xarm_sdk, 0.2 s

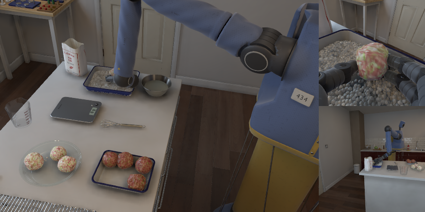R -24 -1025 937, -45 -78 -43, -87 50 0, 47, tips 0 -35 176, 15 35 178, -15 34 178. Base. Camera 1088 -61 1890, -67 -40 -62, -55 83 6
arm.set_servo_cartesian([-23.9, -1025.3, 937.4, 179.3, -64.8, -119.3])
arm.set_gripper_position(261)
arm.move_thumb(0.0, -34.7, 176.1)
arm.move_index(15.2, 35.0, 178.2)
arm.move_middle(-15.2, 34.1, 177.9)
base.move(0.0, 0.0, 0.0)

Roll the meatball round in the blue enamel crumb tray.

arm.set_servo_cartesian([-16.0, -1008.4, 934.1, 179.9, -65.1, -120.1])
arm.set_gripper_position(178)
arm.move_thumb(0.0, -31.2, 175.4)
arm.move_index(15.2, 31.7, 177.8)
arm.move_middle(-15.2, 32.1, 177.9)
